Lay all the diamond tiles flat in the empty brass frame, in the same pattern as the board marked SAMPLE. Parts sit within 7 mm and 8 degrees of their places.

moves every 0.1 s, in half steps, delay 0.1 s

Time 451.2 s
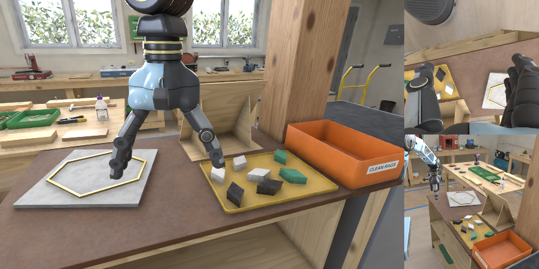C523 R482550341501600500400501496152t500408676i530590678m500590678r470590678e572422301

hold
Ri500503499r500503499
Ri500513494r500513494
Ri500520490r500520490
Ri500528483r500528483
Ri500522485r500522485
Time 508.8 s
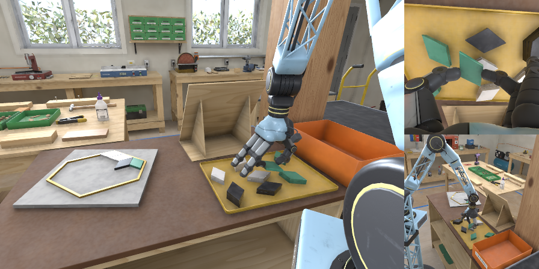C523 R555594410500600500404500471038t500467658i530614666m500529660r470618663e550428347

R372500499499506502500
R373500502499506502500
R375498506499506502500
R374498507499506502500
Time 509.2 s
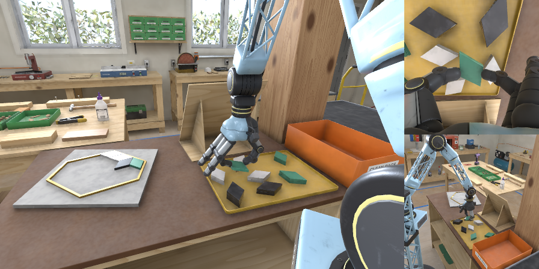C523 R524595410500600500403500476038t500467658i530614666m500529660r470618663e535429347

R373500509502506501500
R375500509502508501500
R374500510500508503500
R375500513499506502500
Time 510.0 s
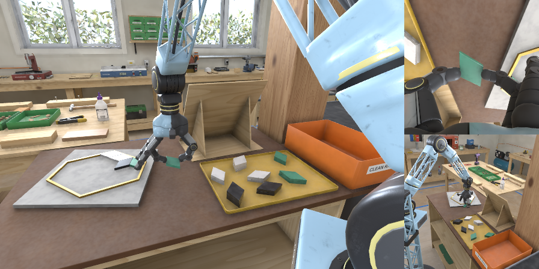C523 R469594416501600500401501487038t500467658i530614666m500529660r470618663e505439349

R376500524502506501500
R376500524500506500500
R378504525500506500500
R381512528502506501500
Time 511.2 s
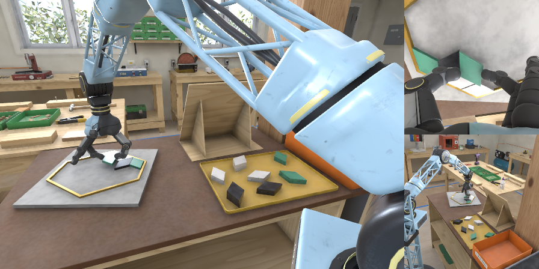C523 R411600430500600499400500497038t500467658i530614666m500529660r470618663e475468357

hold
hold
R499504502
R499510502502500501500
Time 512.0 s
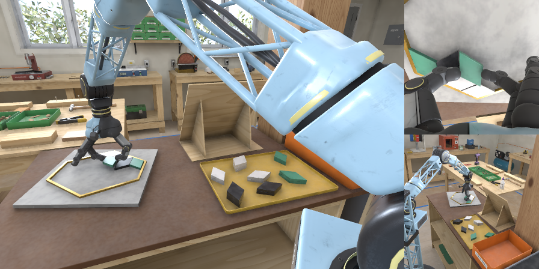C523 R411602430500600501400500498038t500467658i530614666m500529660r470618663e474469357

R502506501
R503502502
hold
hold
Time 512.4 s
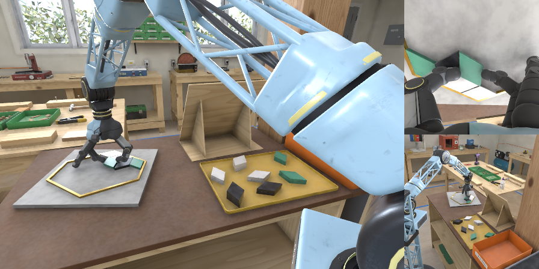C523 R411604431500600501400500498038t500467658i530614666m500529660r470618663e474470358

hold
R500500500t500501500m500498499
R500502500t500501500m500499500
Rt500499500m500501500
hold
R500494500t500498500i500502499m500503500r500501499
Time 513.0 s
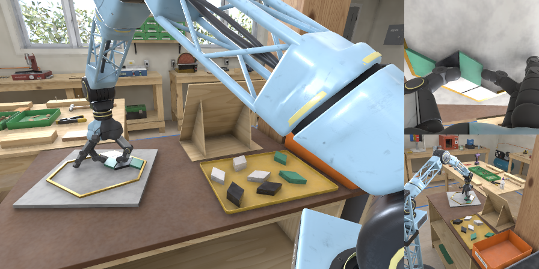C523 R412604431500600501400500498038t500467658i530614666m500529661r470618663e474470358

R500490500t500497500i500506495m500504500r500504497
R500488500i500508493r500506495
R503486500i500508493r500505495
R515484493i500506495r500504496
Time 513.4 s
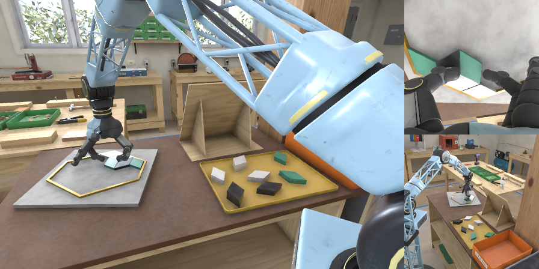C523 R412603431499600501400499498043t500465658i530617664m500532661r470619662e475469357

R529484487500502500500
R550486479500504500500
R570492472498506499500e528452478
R589496466498506499500r500501499
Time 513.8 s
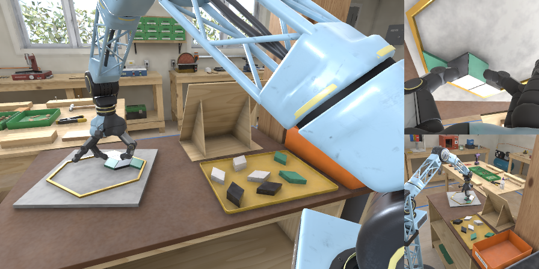C523 R418599428499600501400499499046t500464658i530624657m500533661r470624658e478463355

R601498462500506500500
R610498464500508500500
R612498468498508499500i500500499
R613500473498506499500
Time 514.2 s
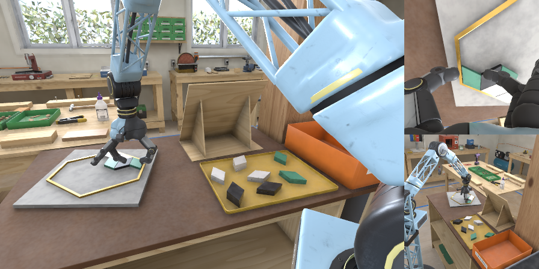C523 R439599420499600501400499505046t500464658i530624657m500533661r470625657e488450350

R614500476498506499500i500501499
R614498479500508497500
R615500484500508497500
R616500490498508499500
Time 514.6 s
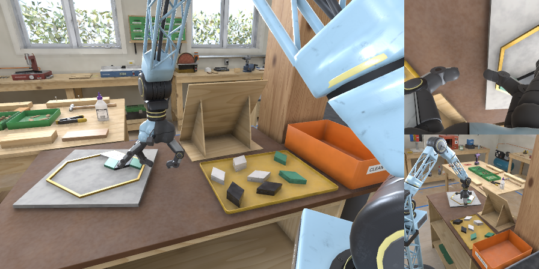C523 R464599414499600501400499510046t500464658i530625656m500533661r470625657e500441348

R616500493498508499500
R616500497498508499500
R613500500498508499500
R605500504498506499500e542488503
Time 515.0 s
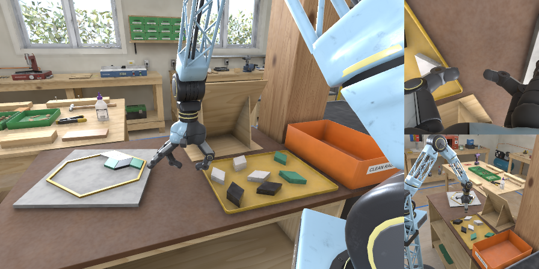C523 R489599412499600501401499516046t500464658i530625657m500533661r470625657e513436349

R590500506498506499500e535492503
R565500505
R546498504500502497500
R523500502
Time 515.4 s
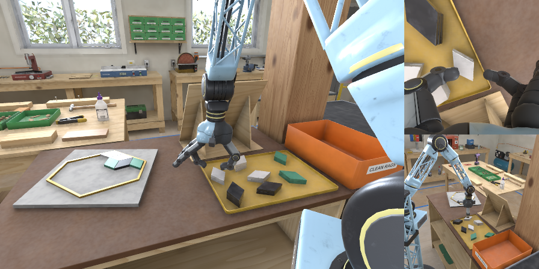C523 R509599413499600500402499520046t500464658i530625657m500533661r470625657e523434350

R504500501
hold
hold
R500510500500498500500
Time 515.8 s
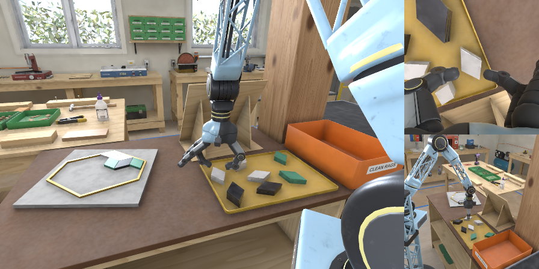C523 R512599413500600500402500520046t500464658i530625657m500533661r470625657e523434350

R500522500500496500500
R502526501500496500500
R502524501m500498500
R500516500t500504500m500494500
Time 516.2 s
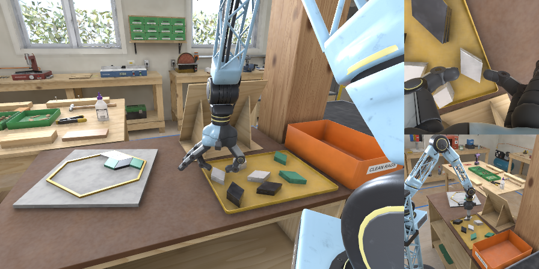C523 R512603413500600500402500518046t500464658i530625657m500533661r470625657e523436353

R500510500
Rt500503500m500495500
Rt500504500m500499500
Rt500502499i500499501m500497498r500499501
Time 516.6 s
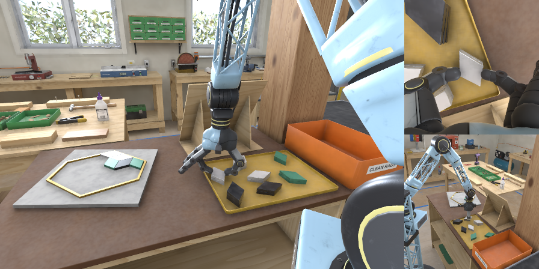C523 R512605413500600500402500518038t500467658i530625657m500528661r470625657e523437355

Ri500494505m500496498r500495504
Rt500502499i500493506r500494505
Ri500492506r500494505
Ri500493506r500495504
R500496500i500493505r500494504
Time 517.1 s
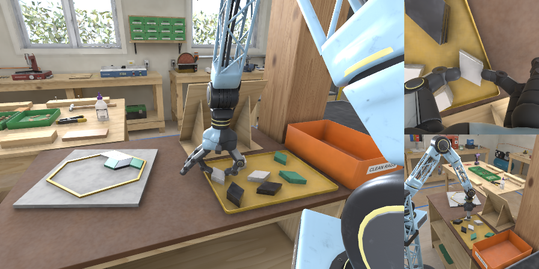C523 R512605413500600500402500518038t500467658i530618662m500529660r470619661e523437355

R497492500500498500500r500494504
R484484501500492500500
R467478501500484500500
R442478502500476500500i500499501r500498502
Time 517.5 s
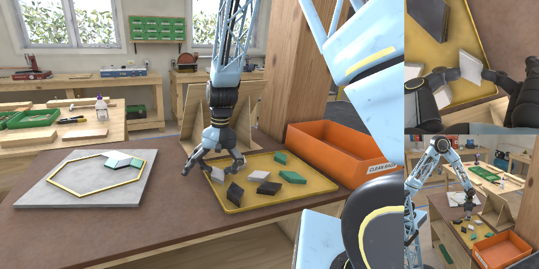C523 R511604413500600500401500515038t500467658i530611667m500529660r470613666e523436354

R420482504500466500500
R398490508500456500500
R384496507500450500500
R377498507500448500500
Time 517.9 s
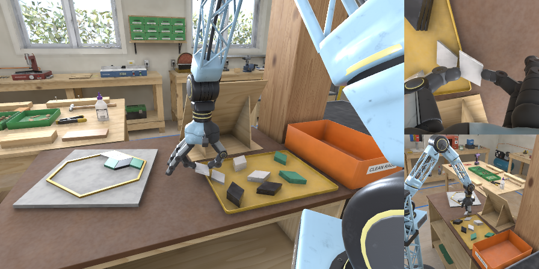C523 R494600415500600500400500490038t500467658i530611668m500529660r470611667e518437352

R377500507502448501500
R378500508502446501500
R377500507502446501500
R377500507500448503500
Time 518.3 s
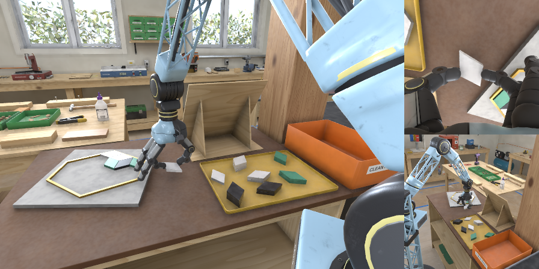C523 R467600417501600500413500452038t500467658i530610668m500529660r470611667e508442355

R379500507499448502500e456538517
R393500509500454500500
R405500505502460501500
R430498504500470503500
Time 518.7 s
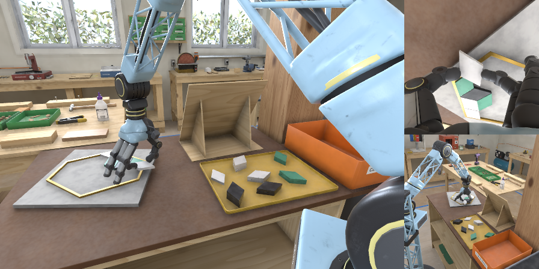C523 R441600419501600499437500422038t500467658i530610668m500529660r470611667e499451359

R453498503500478503500
R474500501
R491500499502498501500
hold
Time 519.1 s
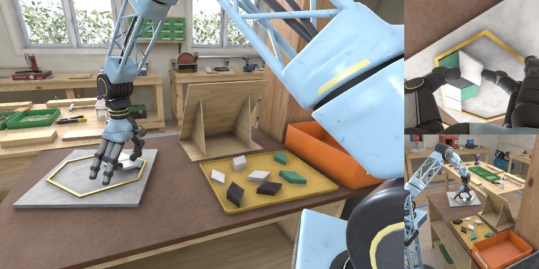C523 R430600420500600499452500412038t500467658i530610668m500529660r470611667e495455361

R502498501
hold
hold
R498506499
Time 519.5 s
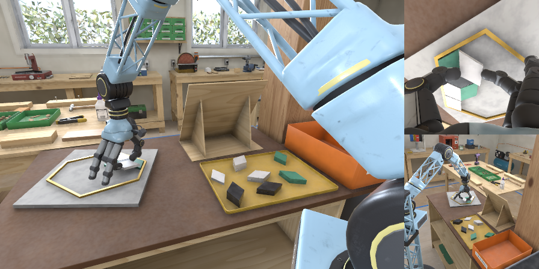C523 R430600420500600500452500412038t500467658i530610668m500529660r470611667e495455361

R496512499500498500500
R497514500
R500512500
R502508501
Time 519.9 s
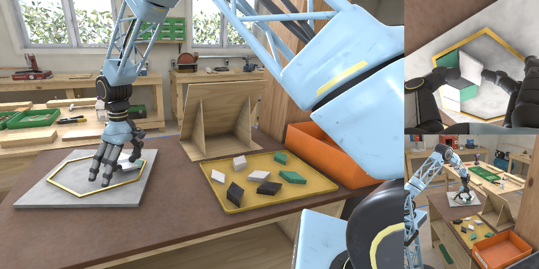C523 R429602420500600500452500412038t500467658i530610668m500529660r470611667e494456362

R502508501
R500504503
R502502504
R502500504
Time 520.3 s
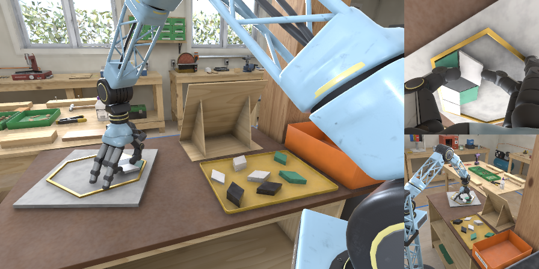C523 R429604420500600500452500412038t500467658i530611668m500529660r470611667e494457362

hold
hold
hold
R500500500t500501499m500498499
R500502500t500500499i500501500m500499500
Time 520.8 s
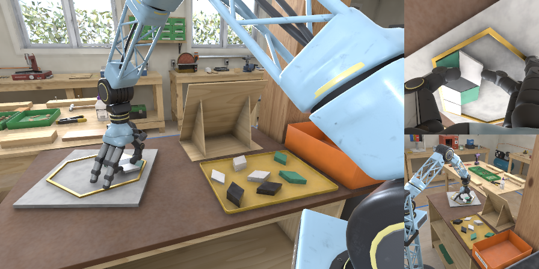C523 R430604420500600500452500412038t500467658i530611667m500529660r470611667e494458363

Rt500499500i500500501m500501500
Ri500499500
R498496499t500498500i500501499m500502500
R500492500t500498500m500502500
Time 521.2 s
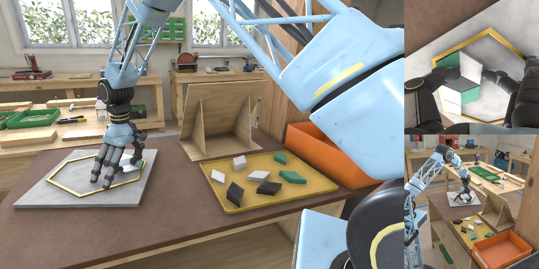C523 R430604420500600500452499412039t500466658i530612667m500529660r470611667e494458363

R500488500t500497500i500501500m500504500r500501499
R503486500t500498500i500505496r500507495
R515486493t500499500i500508494r500510493
R532488486500502500500i500508493r500510492
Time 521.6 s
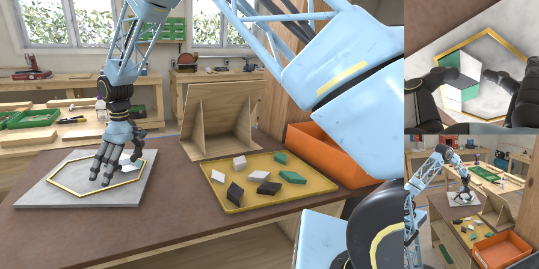C523 R430601420500600500452500412045t500464658i530615665m500533661r470615665e494456362

R555490478500506500500i500507494r500507494
R577492472500508500500
R599494468500508500500i500503497
R614498469498510499500
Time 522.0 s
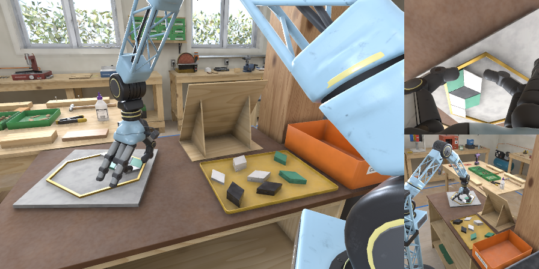C523 R444599415500600500449500414046t500464658i530623658m500533661r470623658e501449359

R622500475498510499500r500501499
R624500481498510499500
R627498488498510499500
R627500495500510500500
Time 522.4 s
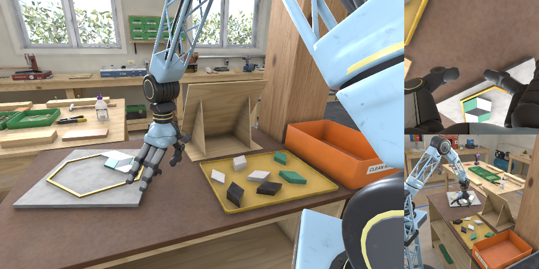C523 R470599410500600500442500418046t500464658i530624657m500533661r470624657e514440355

R625502504500510500500
R623502510498510499500
R612504516498510499500e546492504
R596506517500508497500e537496507
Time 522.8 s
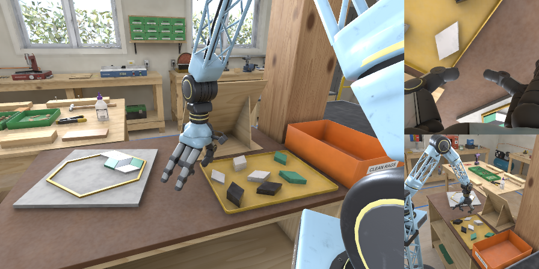C523 R498600410499600500436500423046t500464658i530624657m500533661r470624657e528435354

R571506514500506497500e529500508
R549506511
R525504506
hold
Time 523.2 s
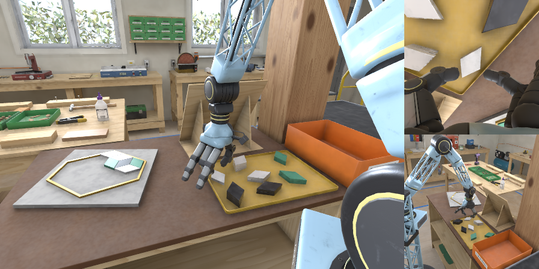C523 R512601413500600500433500425046t500464658i530624657m500533661r470624657e535434355

hold
hold
R500512500500496500500
R500524497500490500500
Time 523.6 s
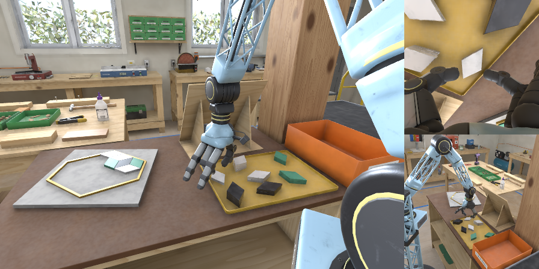C523 R512601413500600500434500425046t500464658i530624657m500533661r470624657e536434355

R500528497500490500500
R500524500500494500500m500498499
R500518500t500504500m500494499
R500510500
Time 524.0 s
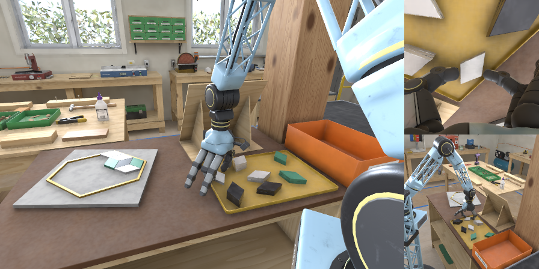C523 R512607413500600500438500421045t500464658i530624657m500532660r470624657e535437359

Rt500503500m500495500
R501500498t500505500
Rt500502499i500499501m500498499r500499501
Ri500496504m500497499r500495505
Rt500502499i500495505r500493506
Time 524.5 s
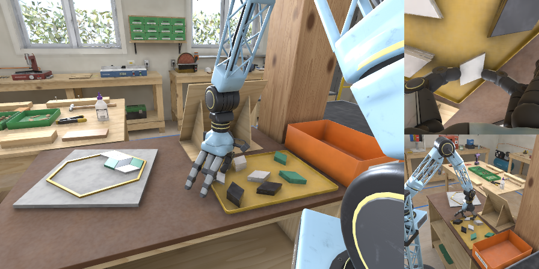C523 R512608413500600500438500421038t500467658i530624657m500529660r470624657e535438360

Ri500493506r500493506
Ri500494505
R500496500r500495504
R500490500i500496503
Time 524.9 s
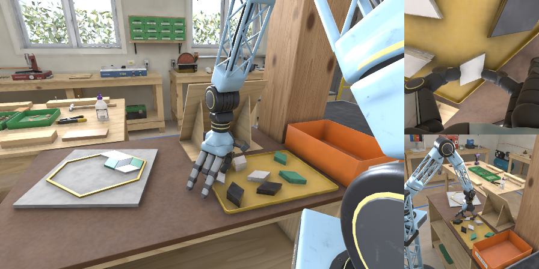C523 R512608413500600500438500421038t500467658i530618663m500529660r470617663e535438360

R500482500
R497476500
R483474500500506500500
R466474500500516500500
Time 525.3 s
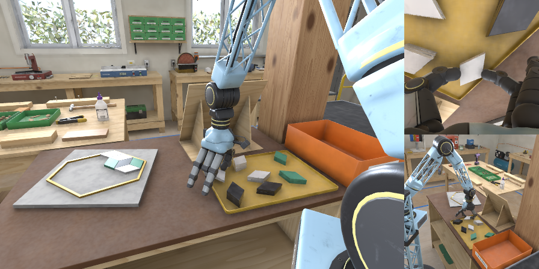C523 R512604413500600500438500421038t500467658i530614666m500529660r470614666e536436358

R441480499500526500500i500498501
R420486499500534500500
R400494502500544500500
R389498504500550500500i500498501
